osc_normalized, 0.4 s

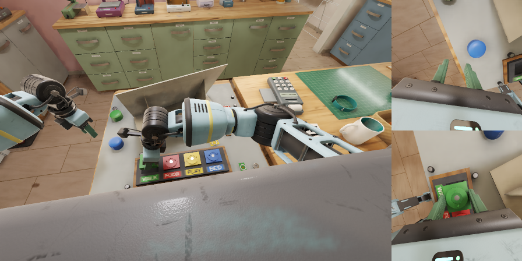R 366 126 92, 0 34 -94, 100 1 0, 54. L 503 349 123, 1 -1 -100, -57 -82 0, 39. Base. Head -9 54. Camera 106 -11 598, 58 -9 -81, -16 -99 0

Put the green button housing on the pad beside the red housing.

[-0.026, 0.034, -0.097, 0.000, 0.000, 0.000, 0.20, 0.000, 0.000, 0.000, 0.000, 0.000, 0.000, 0.29, 0.000, 0.000, 0.000, 0.000, 0.000]
